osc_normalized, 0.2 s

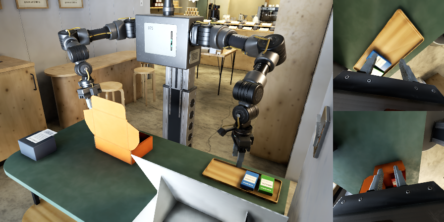R 516 -141 160, -1 24 -97, -100 1 1, 30. L 430 590 99, 0 -1 -100, -86 -51 1, 62. Base. Camera 1262 775 672, -77 -49 -42, -55 84 2

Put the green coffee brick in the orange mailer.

[0.000, 0.000, 0.000, 0.000, 0.000, 0.000, 0.46, -0.038, 0.290, -0.040, 0.002, -0.005, -0.247, -0.12, 0.000, 0.000, 0.000]
